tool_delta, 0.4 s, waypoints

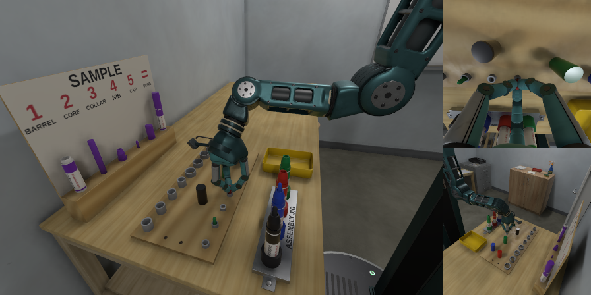R -2 372 438, 0 100 0, 74 0 67, 2, tips 0 -9 152, 8 5 151, -8 5 151. Base. Camera 406, -3 50 87, 100 6 0

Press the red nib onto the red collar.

R473508439500500500508t500518489i478487483m522488484 B500500500
